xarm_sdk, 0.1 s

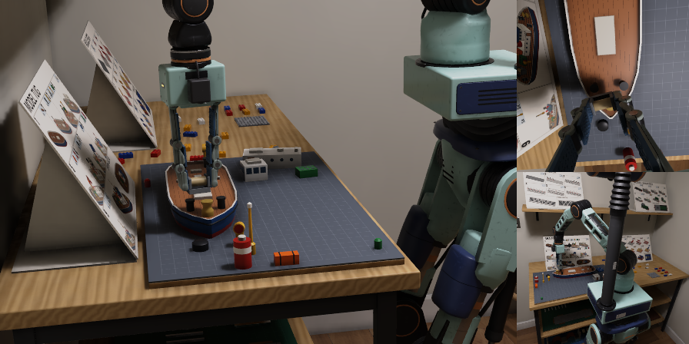R 558 242 928, 1 1 -100, -98 -18 -1, 35. Base. Camera 646 1596 1321, -13 -95 -28, -99 15 -4
arm.set_servo_cartesian([558.4, 242.0, 927.7, -179.6, 0.4, -79.7])
arm.set_gripper_position(214)
base.move(0.0, 0.0, 0.0)

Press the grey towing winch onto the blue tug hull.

arm.set_servo_cartesian([555.1, 191.8, 926.8, -179.8, -0.1, -81.7])
arm.set_gripper_position(0)
